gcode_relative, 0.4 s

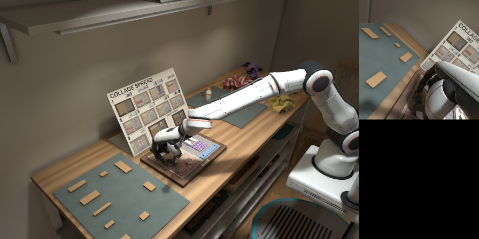R 590 526 32, 0 0 -100, 99 13 0, 0, tips 23 51 155, 27 81 158, 10 64 89, -14 61 79, -31 60 72. Base. Camera 9 1129 790, 54 -64 -54, -75 -66 3

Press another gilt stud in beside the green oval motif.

G91 G1 X0.0 Y0.0 Z0.0 A0.0 B0.0 C0.0 S5.0
M100 (thumb) 1.0 -2.0 -1.0
M100 (index) -0.9 3.7 -0.6
M100 (middle) -1.0 -2.9 12.5
M100 (ring) 0.2 -2.1 7.7
M100 (little) 0.2 -3.5 6.3
